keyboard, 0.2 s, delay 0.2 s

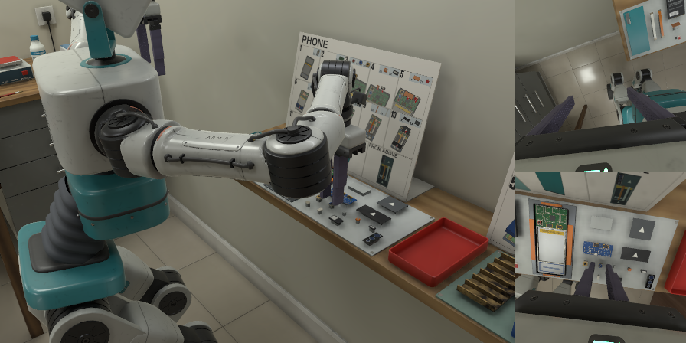R 136 536 883, 0 100 0, 60 0 -80, 26. L -299 351 1295, 0 100 0, 45 0 -89, 128. Base. Camera 569, -2 47 88, 100 4 0

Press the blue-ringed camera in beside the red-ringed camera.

R> f6 x4
